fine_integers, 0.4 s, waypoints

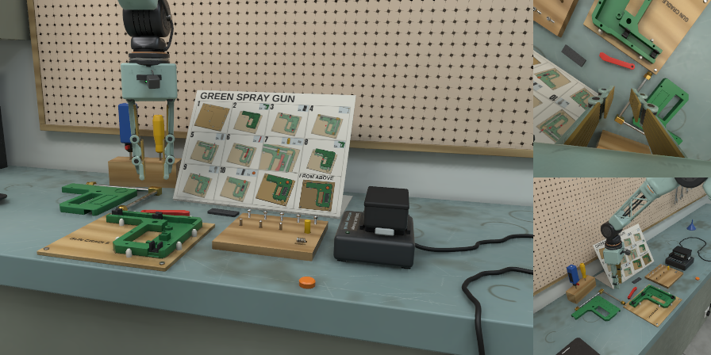R 938 147 95, -2 -1 -100, -42 91 0, 40. Camera -65 -394 349, 94 25 -24, 26 -97 1
93827,14712,9535,6773,-30473,43,4038

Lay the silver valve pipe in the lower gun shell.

103529,19854,8224,524,-31400,-60,4038
